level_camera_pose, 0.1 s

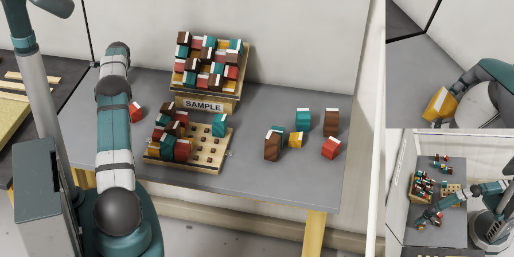R -319 1246 1668, -13 99 1, 7 0 100, 21, tips 15 21 124, 16 71 125, 7 44 71. Base. Camera 1270, -3 66 75, 100 4 0
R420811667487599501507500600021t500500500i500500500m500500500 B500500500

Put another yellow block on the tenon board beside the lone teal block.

R420811667487599501507500600006t501516497i502485496m500500498
